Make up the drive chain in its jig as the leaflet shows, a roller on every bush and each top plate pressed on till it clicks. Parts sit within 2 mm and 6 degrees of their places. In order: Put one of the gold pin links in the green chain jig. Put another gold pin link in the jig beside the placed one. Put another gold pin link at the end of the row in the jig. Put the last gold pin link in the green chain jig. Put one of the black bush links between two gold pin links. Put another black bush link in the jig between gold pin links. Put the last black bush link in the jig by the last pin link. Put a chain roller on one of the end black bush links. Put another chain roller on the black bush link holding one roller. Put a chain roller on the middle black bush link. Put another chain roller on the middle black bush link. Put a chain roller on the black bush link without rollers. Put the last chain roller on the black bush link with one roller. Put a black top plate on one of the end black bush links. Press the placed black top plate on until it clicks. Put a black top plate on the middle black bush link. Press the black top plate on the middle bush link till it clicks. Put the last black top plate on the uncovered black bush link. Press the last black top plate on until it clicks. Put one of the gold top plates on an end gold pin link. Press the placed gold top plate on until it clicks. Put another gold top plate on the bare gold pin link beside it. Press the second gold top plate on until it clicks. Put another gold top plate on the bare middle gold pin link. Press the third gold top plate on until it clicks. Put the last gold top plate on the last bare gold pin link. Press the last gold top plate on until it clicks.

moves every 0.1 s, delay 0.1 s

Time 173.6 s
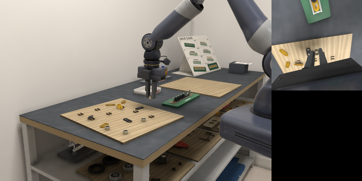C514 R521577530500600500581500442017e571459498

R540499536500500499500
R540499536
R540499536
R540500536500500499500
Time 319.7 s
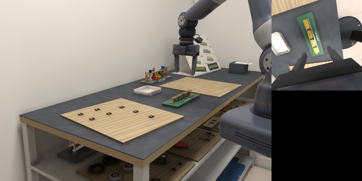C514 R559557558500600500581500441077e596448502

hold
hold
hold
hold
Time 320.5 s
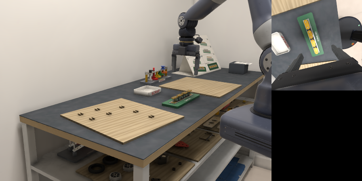C514 R559557558500600500581500441100e596448502

hold
hold
hold
hold
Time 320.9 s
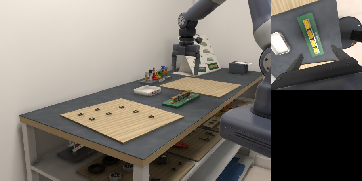C514 R559557558500600500581500441100e596448502

done
